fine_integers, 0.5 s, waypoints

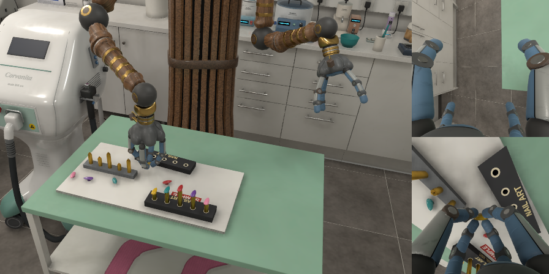R 657 -275 854, 0 0 -100, 25 97 0, 18, tips 0 -20 179, 19 0 178, -1 18 179, -18 0 179. L 625 439 1079, 54 19 -82, 31 -95 -2, 195, tips 0 110 179, 110 0 179, 0 -110 179, -110 0 179. Base. Camera 1797 -212 1721, -83 11 -55, 10 99 4
65701,-27480,85380,3974,31151,23,1793,0,-1994,17861,1862,-27,17819,-64,1759,17868,-1847,38,17857,62478,43938,107899,-28587,-4454,-8969,19540,0,10976,17883,10984,0,17879,-1,-10979,17881,-10982,2,17879,0,0,0

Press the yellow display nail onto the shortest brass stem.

65414,-33786,91167,89,31454,5,310,0,-1681,17711,1537,45,17648,-23,1391,17675,-1438,-14,17658,62452,43917,107910,-28581,-4453,-8969,19540,0,10979,17881,10987,0,17877,0,-10987,17877,-10987,2,17877,-13,-14,-1
